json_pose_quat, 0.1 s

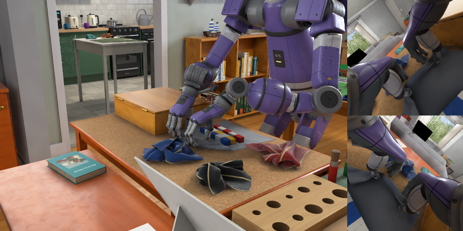R 501 -29 803, 0 0 -100, 95 31 0, 26, tips 15 26 125, 21 67 126, 4 67 125, -12 68 122. L 508 69 803, 14 0 -99, -94 31 -13, 26, tips 15 -26 124, 21 -67 126, 4 -68 126, -12 -68 121. Base. Camera 1189 924 1239, -54 -79 -30, -83 56 -1
{"right": {"position": [0.501, -0.029, 0.803], "rotation": [0.001, 0.588, 0.809, -0.001], "gripper": 0.026, "thumb": [0.015, 0.026, 0.125], "index": [0.021, 0.067, 0.126], "middle": [0.004, 0.067, 0.125], "ring": [-0.012, 0.068, 0.122]}, "left": {"position": [0.508, 0.069, 0.803], "rotation": [0.055, -0.588, 0.806, -0.042], "gripper": 0.026, "thumb": [0.015, -0.026, 0.124], "index": [0.021, -0.067, 0.126], "middle": [0.004, -0.068, 0.126], "ring": [-0.012, -0.068, 0.121]}, "base": [0.000, 0.000, 0.000]}

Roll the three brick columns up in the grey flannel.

{"right": {"position": [0.502, -0.029, 0.805], "thumb": [0.015, 0.027, 0.125], "ring": [-0.012, 0.067, 0.122]}, "left": {"position": [0.509, 0.070, 0.806], "gripper": 0.027, "index": [0.021, -0.068, 0.126], "middle": [0.004, -0.067, 0.126]}}
